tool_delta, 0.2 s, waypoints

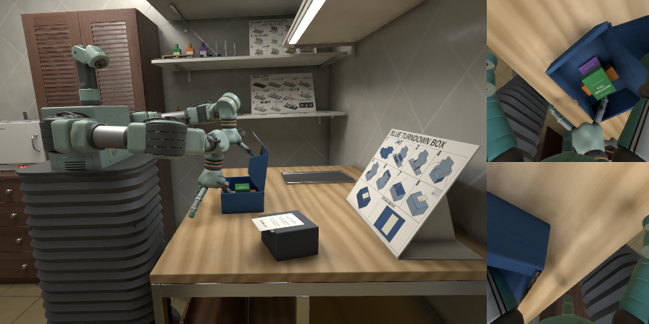R -132 359 947, -14 99 -1, -99 -14 -8, 142, tips 0 -110 127, 94 54 130, -94 55 129. L -60 237 1115, 0 100 0, 99 0 -12, 142, tips 0 107 129, 91 -53 132, -90 -52 133. Base. Camera 1218, -1 20 98, 100 4 0

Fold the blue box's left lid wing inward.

R501501495492501499500t500504502i501501499m499501499 L513471501500500500500t500490508i490506507m510506507 B500500500
